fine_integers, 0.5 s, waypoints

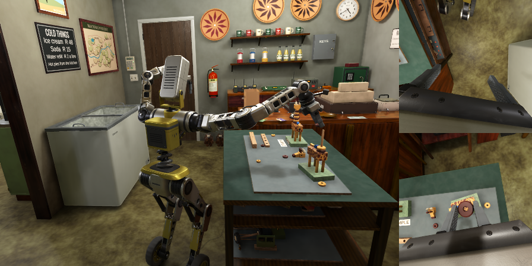R 164 -792 291, 26 -43 -87, -86 -52 0, 35. L 448 191 368, 0 0 -100, 0 100 0, 110. Base. Camera -1117 -907 635, 81 50 -30, 52 -86 -5
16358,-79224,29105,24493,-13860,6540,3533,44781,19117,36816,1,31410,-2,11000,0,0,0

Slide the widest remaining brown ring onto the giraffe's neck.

16545,-81189,26924,24481,-13850,6544,2933,44799,19089,36811,1,31413,3,11000,-6,-1,-1
